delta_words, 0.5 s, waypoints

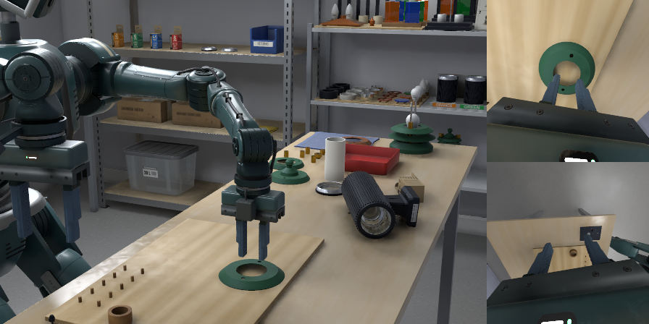R -263 323 832, 0 100 0, -97 0 25, 61. L 15 500 1170, -1 100 0, 92 1 -39, 31. Base. Camera 1311, 0 27 96, 100 1 0

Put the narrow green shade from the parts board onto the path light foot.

R right 0 L left 2 down 32 away 1 B500500500
